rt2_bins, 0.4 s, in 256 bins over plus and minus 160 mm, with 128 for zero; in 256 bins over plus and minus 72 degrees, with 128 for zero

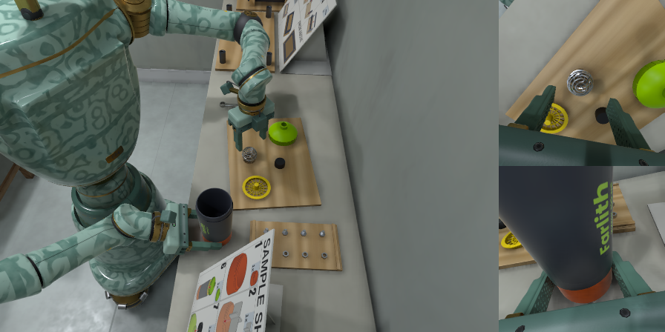R 521 -28 21, 70 61 -37, 65 -76 -1, 69. L 464 219 91, 2 1 -100, 38 92 1, 67. Base. Camera 791 -319 781, -32 53 -79, 84 55 2

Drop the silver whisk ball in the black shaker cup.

0 128 128 128 128 128 128 117 127 128 119 128 128 128 110 128 128 128
